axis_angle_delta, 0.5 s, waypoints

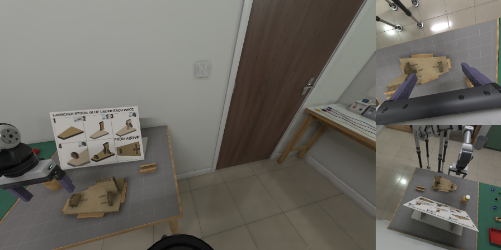R 511 412 163, -8 -1 -100, -10 100 0, 110. Base. Camera 256 -11 584, 80 -10 -60, -13 -99 0

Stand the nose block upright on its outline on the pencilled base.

done
